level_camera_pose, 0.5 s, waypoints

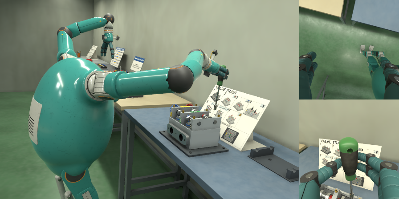R 368 161 1260, 68 37 63, 68 -1 -73, 25, tips 0 -21 145, 12 22 146, -12 22 146. L -273 145 1736, 0 100 0, 56 0 -83, 126, tips 0 75 145, 12 -74 147, -12 -74 147. Base. Camera 1400, 2 24 97, 100 -7 0
R592540565568537563568499427025t500500500i500500500m500500500 L432536684500600500556500417126t500500500i500500500m500500500 B500500500

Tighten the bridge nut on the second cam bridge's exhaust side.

R588540574526539589596499473011t500528487i500477491m500476491
